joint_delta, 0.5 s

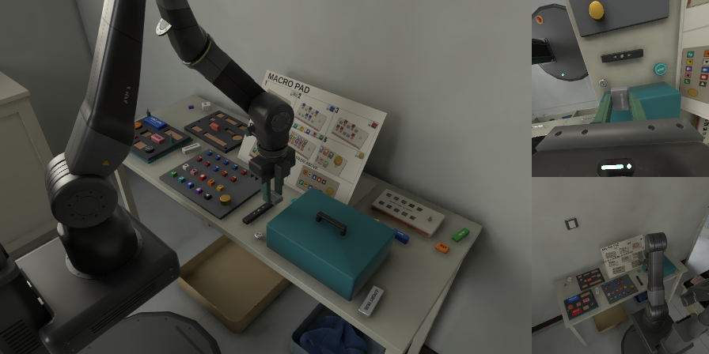R joints 16 35 104 -1 41 -101, 429 -177 123, 0 -1 -100, 100 -8 0, 29. Torso joints 450. Base. Camera -116 -669 759, 57 54 -62, 68 -73 -1

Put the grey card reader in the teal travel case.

R310482575504442677490 B500500500
